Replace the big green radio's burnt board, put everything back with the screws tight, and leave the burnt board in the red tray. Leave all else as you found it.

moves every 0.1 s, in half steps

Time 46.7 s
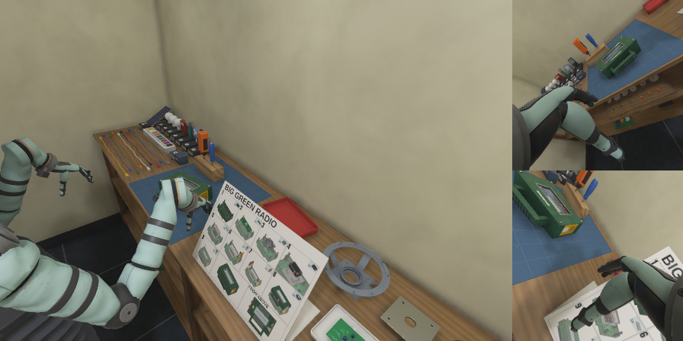C531 R458648412500600500549500587081t513490603i518589604m503590605e427643333 L346635437500600500451500413081t513510603i518411604m503410605e296650395

R498496499 L498498499m500501500
R487496500501498498500t500506501i500494501m500494500 L501494508t500494501i500506501m500506500e496496517
R470498501504496498500t500511501i500489501m500488500 L505490522t500490501i500510501m500511500e487486539
R449498504507494498500t500511501i500488501m500488500 L512488542500498500500t500486503i500509502m500506500e479476564
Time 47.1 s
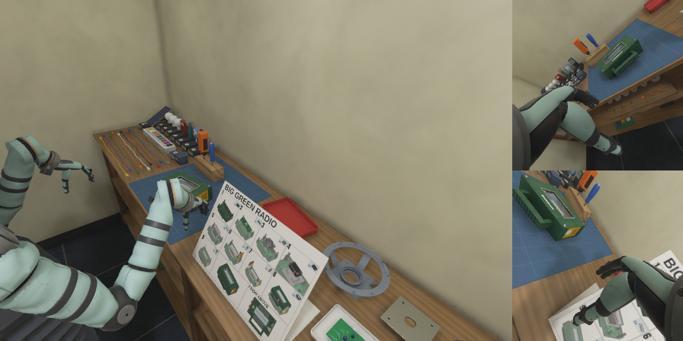C531 R454648413501600502547498588071t513497605i518580606m503581605e426644333 L348634441500600500451500413072t513503605i518419606m503418605e295648399

R431500504510492498500t500512500i500489500m500488500 L516484558500496500500t500498500i500501500m500501500e479464580
R412500504511490496500t500511500i500489500m500488500e466520479 L518480574501494498500t500499500i500501500m500501500e492460577
R400500506512488495500t500512500i500490500m500488500e482514469 L522476585501494498500t500484500i500511500m500507500
R393502505514486496500t500502500i500501500m500499500e482512469 L526474593501496498500t500501499i500500499m500503500
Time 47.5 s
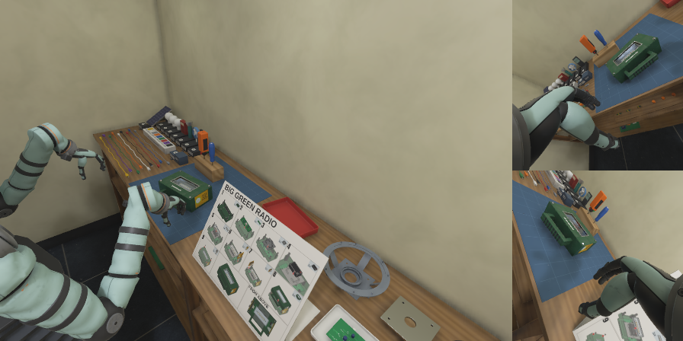C531 R434648415504599511540488591045t513510605i518568606m503567605e420648328 L353631458499600499455499411057t513493606i518426606m504422605e294640415

R393504505515486497500t501513498i500493499m500496499e468514475 L528472593501496498500t500493500i500504500m500503500
R391504507517486496500t500501500i500496500m500497500e470514480 L527472592501494498500t500508499i500495499m500499500
R391506507517486496500t500504500m500495500e487508481 L526474593501494498500m500499500
R391508507517486496500t500506500i500495500m500498500e493504484 L526474593504494498500
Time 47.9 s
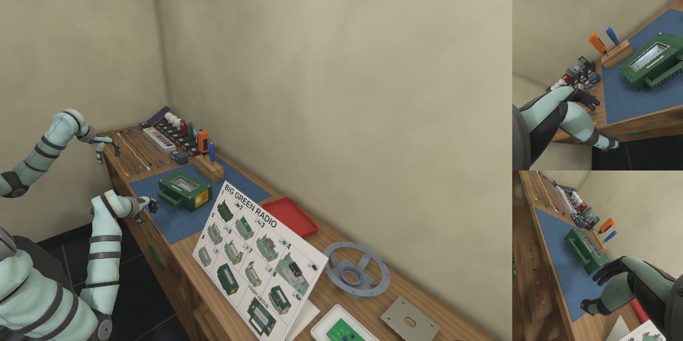C531 R411650417506597524530476592037t513515604i518564606m503564605e414650323 L359626479499600498459498409064t513499605i518422605m504422605e299629428

R393508508517484496500t502525494i500484496m500493498e485504490 L526474593504496498500i500499500
R394508507517484496500t500505499i500495499m500497499e483504496 L527474592503496500500
R397508507517484496500t499493501i500504501m500500501e500500506 L525474590503494500500
R408508506514486496500i500509502e502498513 L525478579
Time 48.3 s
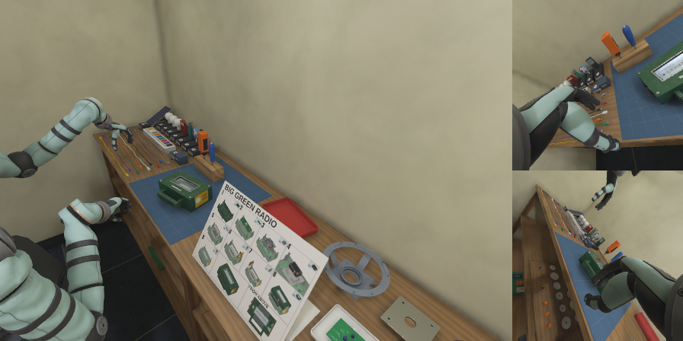C531 R388652420507593536518463591027t513521604i518559605m503562605e411651322 L365621499499600498462498408066t513500605i518421605m504422605e305615438

R425506504511488496500e491500511 L519482564504496498500
R448504503508492499500e489500507 L509484542
R466502500506494500500 L500486518504496498500
R480500499 L497488503
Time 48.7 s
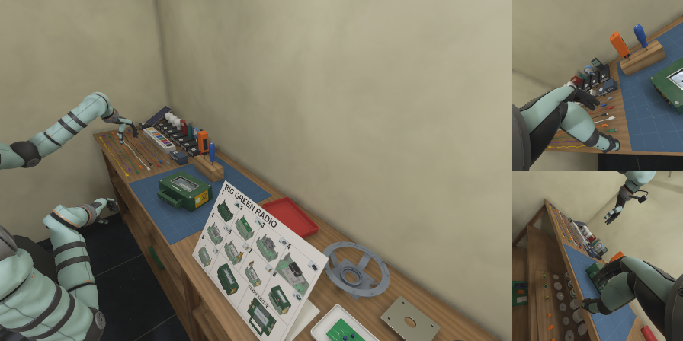C531 R378653421506591541513458590034t512516605i518563605m503563606e409651323 L366619508499600500464499407066t513500605i518421605m504422605e308607442

hold
L500496497500500500500
R501496498 L500498497
hold
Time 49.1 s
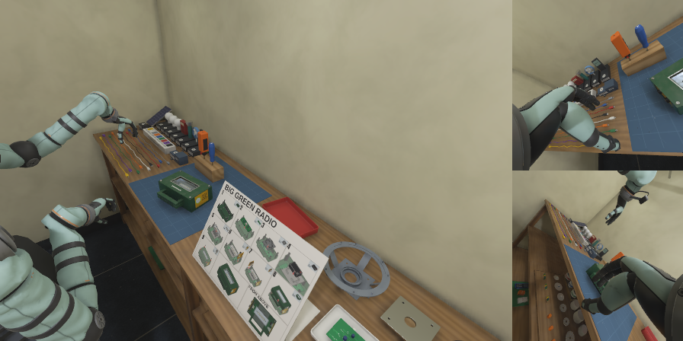C531 R377653421506591541513458590034t512516605i518563605m503563606e409651324 L366618508499600500465500406066t513500605i518421605m504422605e308606442

B502502497
B508508490
B515516481
R498500506500500500500 B523523473
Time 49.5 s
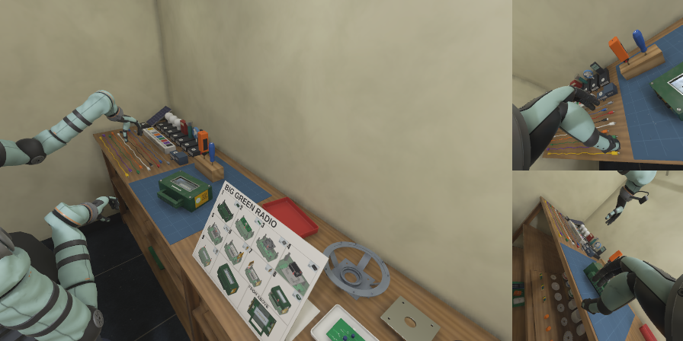C531 R378653423507591542515458589034t512516605i518563605m503563606e407651326 L370617510499600500462500408066t513500605i518421605m504422605e310606447

B530529464
B536535457
B540540451
B544543447
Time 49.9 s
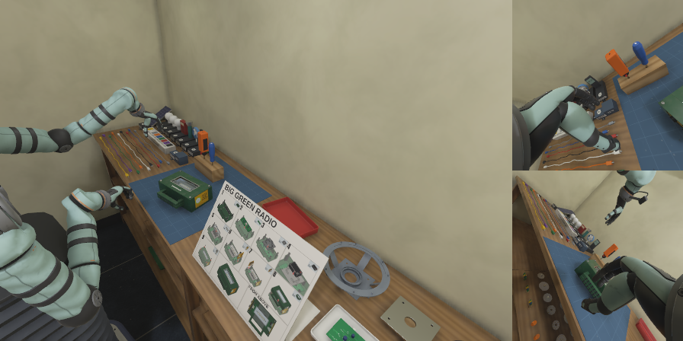C531 R385653441513591540528458586034t512516605i518563605m503563606e400651338 L390618529499600500449500414066t513500605i518421605m504422605e319606471

B547544444
B548545443
B547545443
R501498498 B545543446
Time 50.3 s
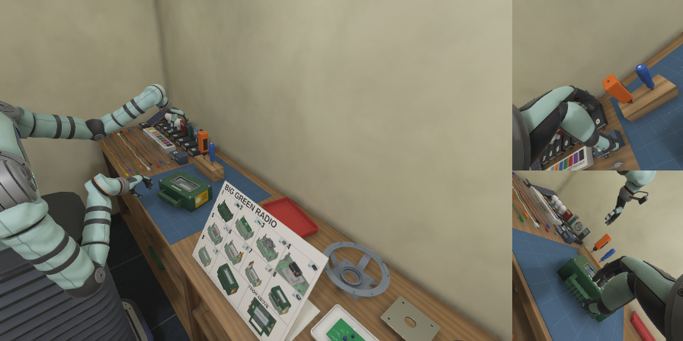C531 R395653458519591537541458581034t512516605i518563605m503563606e394651355 L413619544499600500436499423066t513500605i518421605m504422605e337606500

B542540450
B536535456
B530530463
B524524471
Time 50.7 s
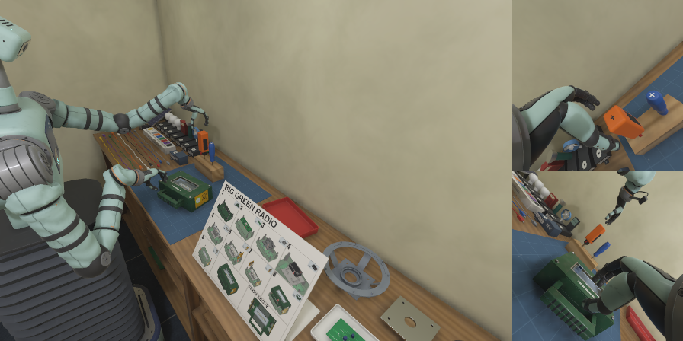C531 R407653472524591534553458574034t512516605i518563605m503563606e390651369 L437619555499600500425499433066t513500605i518421605m504422605e354607520

B517517480
B509509489
hold
hold
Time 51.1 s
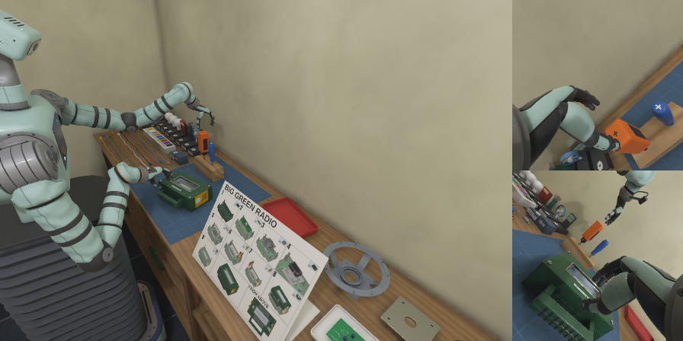C531 R409653475525591534555458572034t512516605i518563605m503563606e390651373 L442619556499600500424500436066t513500605i518421605m504422605e359607526

hold
hold
hold
hold
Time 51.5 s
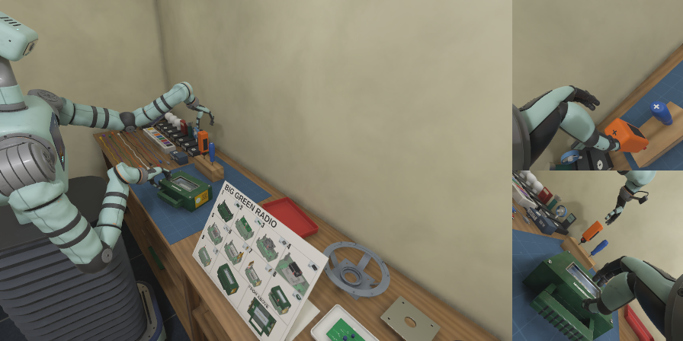C531 R409653474525591534555458572034t512516605i518563605m503563606e390651374 L442618556499600500424500436066t513500605i518421605m504422605e359607526

hold
hold
hold
R497512497 L490508494t500496500i500505500m500505500
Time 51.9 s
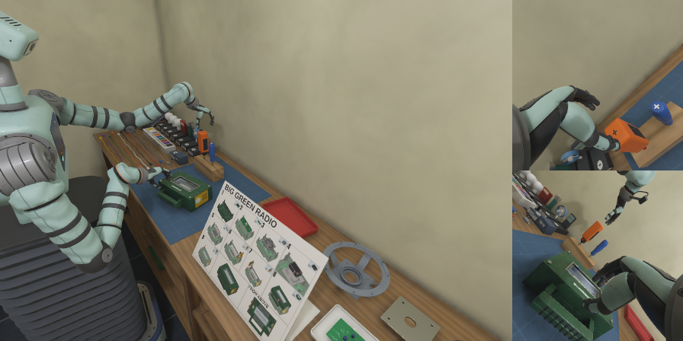C531 R409653474525591534555458572034t512516605i518563605m503563606e390651374 L442618555500600500424500436066t513500605i518421605m504422605e359607526

R494530500 L481526492500502500500
R490548502 L481546494500504500500t500496500i500505500m500505500
R489560501 L485560495t500496500i500504500m500504500
R493560499e502500486 L491562495t500496500
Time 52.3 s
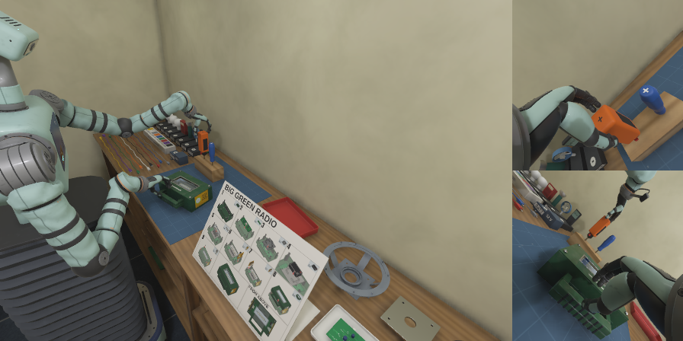C531 R407665475526591533555458572034t512516605i518563605m503563606e389652371 L438630554499600500422500437055t513495605i518428605m504428605e354614526

R496552499e506498490 L495554496t499500500i500501500m500501500
R497536497 L500540497t500490500i500508500m500504500
R497522497 L500526497t500499500i500501500m500501500
R498510499 Lt501492500i500505500m500503500
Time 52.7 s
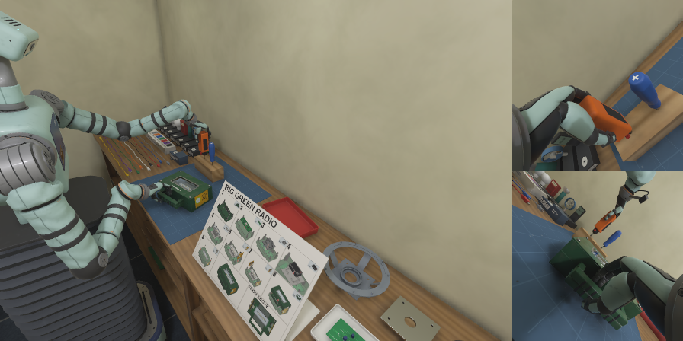C531 R407673475526591534555458572034t512516605i518563605m503563606e389652369 L438639554499600500422499437046t513490605i518432605m504430605e352617525

L498500499t500502500i500497500m500499500
L498496499
hold
hold
hold
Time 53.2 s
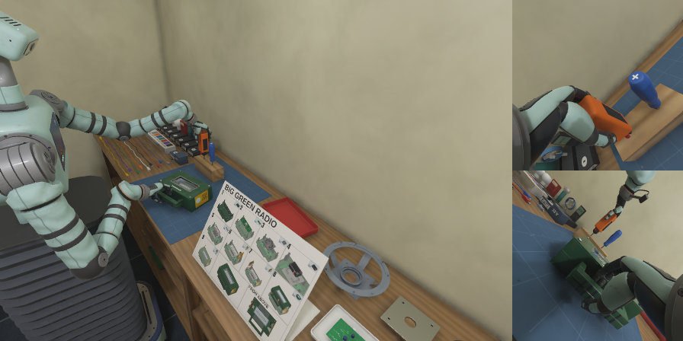C531 R407673475525591534555458572034t512516605i518563605m503563606e389652369 L438639554499600500422500437049t513491605i518430605m504430605e352618525

L498494496
R500496497 L498492496
hold
R498496499
hold
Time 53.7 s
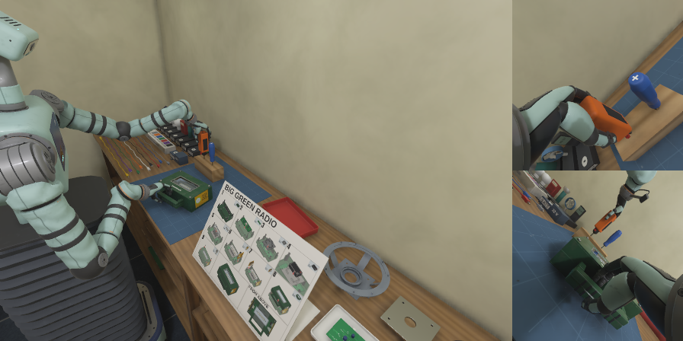C531 R407673475525591534555458572034t512516605i518563605m503563606e389652369 L438638554499600500422500437049t513491605i518430605m504430605e352618525

hold
Lt500491500i500510500m500510500
Lt500478500i501510502m499512502
Lt500477500i501510502m499512503
Lt500476498i501510501m499511502
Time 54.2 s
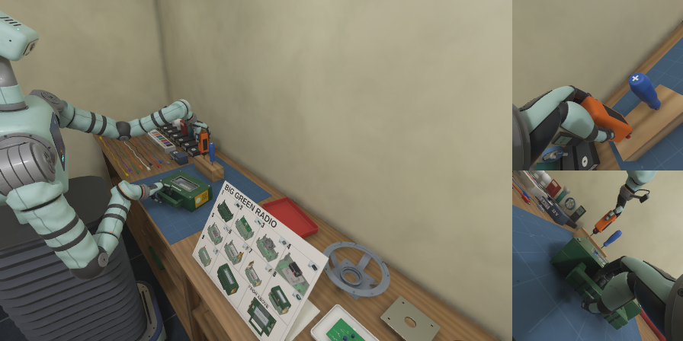C531 R407673475525591534555458572034t512516605i518563605m503563606e389652369 L438638554500600500422500437037t512484606i518434607m503434608e352617525

Lt500468494i502510501m499513501
Lt499465491i502512500m500515499
Lt499465491
Lt500465491i499513499
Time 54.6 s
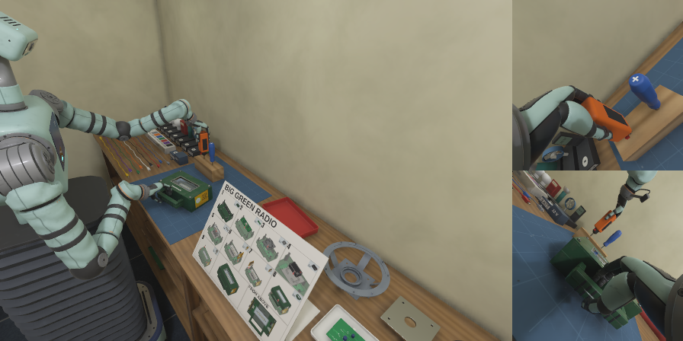C531 R407673475525591534555458572034t512516605i518563605m503563606e389652369 L438638554500600500422500437037t508483607i522435609m502434611e352617525

Lt503465491m500516497
hold
hold
hold
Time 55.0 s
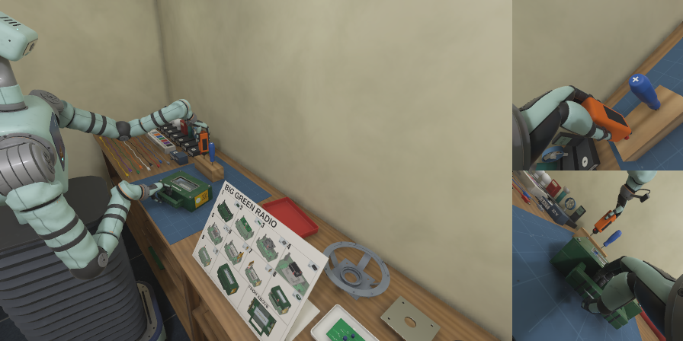C531 R407673475525591534555458572034t512516605i518563605m503563606e389652369 L438638554500600500422500437036t507483607i521435609m502433611e352617525

hold
Rt500506500i500494500m500494500 L498482499
Ri500489500 L498460499
Rt500506500i500494500m500494500 L498434499
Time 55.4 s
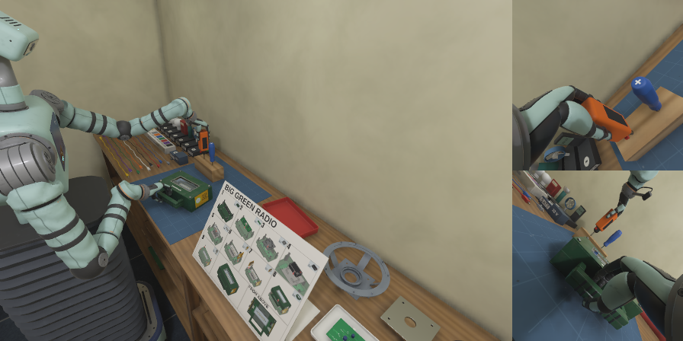C531 R407673475525591534555458572026t512520605i518558606m503558606e389652369 L439634554500600500422499437037t507483607i521435609m502433611e353616525

Rt500505500i500494500m500494500 L495416493
Rt500505500 L490412478501506498500
Rt500501500i500498500m500499500 L483426462500512500500
Rt501509497i500493497m500497498 L472456437500518503500
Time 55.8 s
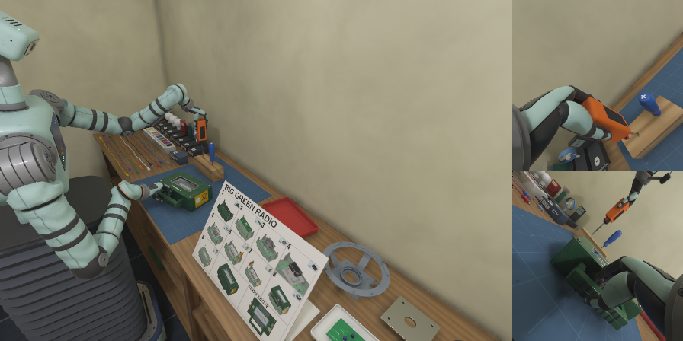C531 R407673475525591534555458572018t512523605i518554606m503554606e389652369 L437618550500600500420500440036t507483607i521435609m502433611e355612526

Rt502518494i499487495m500494497 L465482418500522500500
Rt502520492i499485494m500493496 L468494420500522500500
Rt503524490i499482493m500491496 L474496435499518502500
R503496500t503526488i499480491m501490495 L481498455499514502500
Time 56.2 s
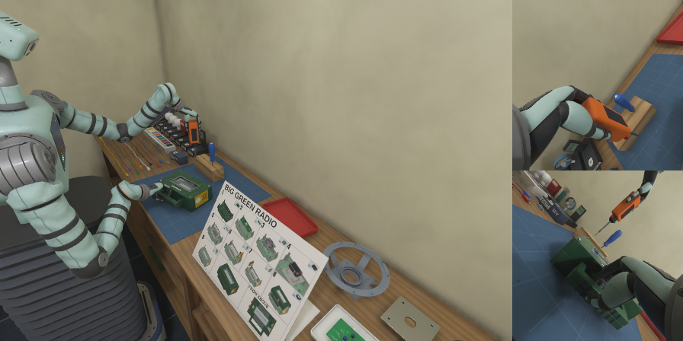C531 R407673475525591533555458572015t513526604i518553605m503554605e389652369 L430616535501600500412501453036t507483607i521435609m502433611e353619522

R508494507t504528487i499479491 L488500471499508502500
R517494514 L495500485499504502500
R524496521t504527488i502481492m500491497
R527496523t504526489i503482493m500492497 L500496497
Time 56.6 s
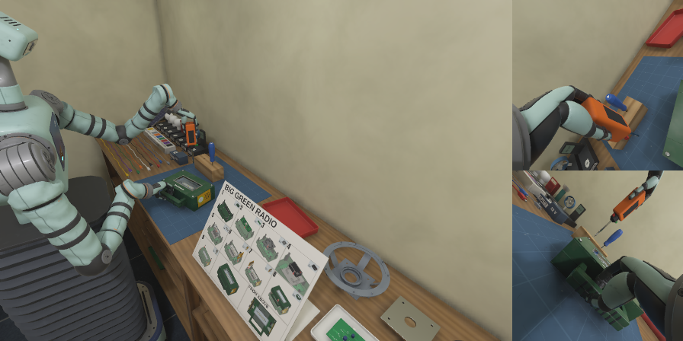C531 R410673478525591533555458573014t512526604i516552605m504553604e391651372 L429617531500600500410500457036t507483607i521435609m502433611e352621521

R527494523501502498500t503523490i501484493m500493497
R526496525t501521492i497486495m500495498
R526496525t500518493i497488495m500496498e526492525
R526494525t500516494i498489496
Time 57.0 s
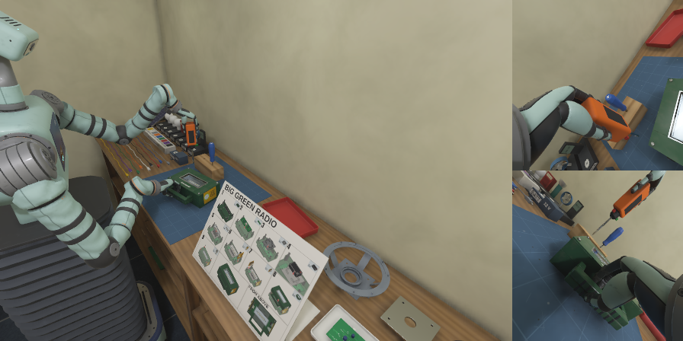C531 R416673484526591533555458572015t514525604i519552605m504552605e395650378 L429617531500600500410500457036t507483607i521435609m502433611e352621521

R526494522t500515495i498490496m500496498
R518494516t500517494
R509496508t501522493i499487495m500495498
Rt502524491i499485494m500494498 L497498497
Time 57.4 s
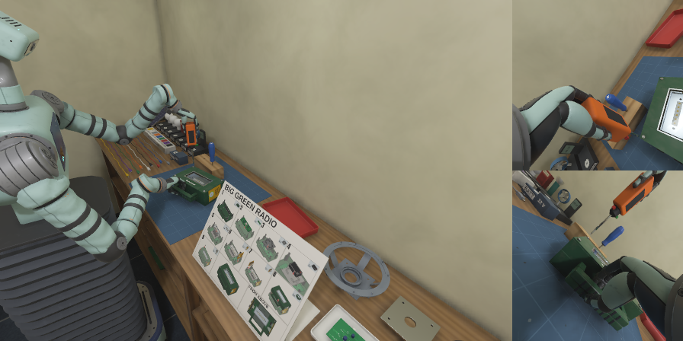C531 R420673488526591533555458572015t513524604i518551605m504552605e398649382 L429617531500600500410500457036t507483607i521435609m502433611e352621521

Rt502526489i499483493m500493497 L497500497
R500496497i499484493 L500500497
Rt502524490 L500500497
Rt502523491i499485494m500494497
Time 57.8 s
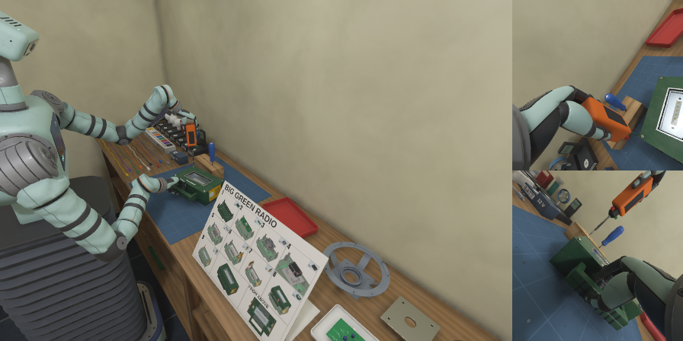C531 R421673488526591533555458572014t513525604i519551605m504552605e398649382 L429618531500600500410500457036t507483607i521435609m502433611e352622521

Rt502522492i498486494
Rt501520493i498487495m500495498
Rt501519493i498488495
Rt501518494m500496498
Rt501517494i500489496 L498498493
Rt501518494 L498502490
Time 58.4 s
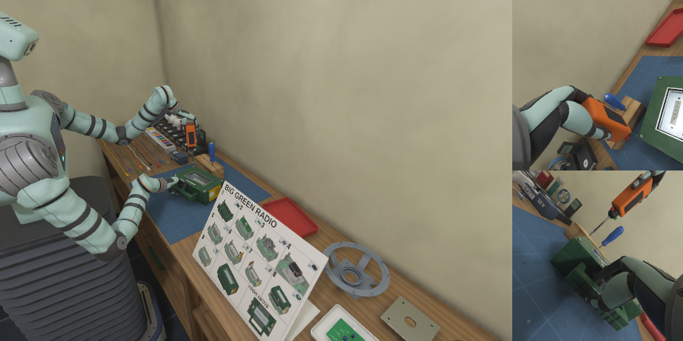C531 R420673488526591533555458572015t513525604i517552605m503552605e398649382 L429618531500600500410500457036t507483607i521435609m502433611e352622521

Rt501519493i500488495 L498504490
Rt502521493i499486495m500494498 L499502492
Rt502522491i499486494 L500502494
Rt502523491i499485494m501494497 L498506496
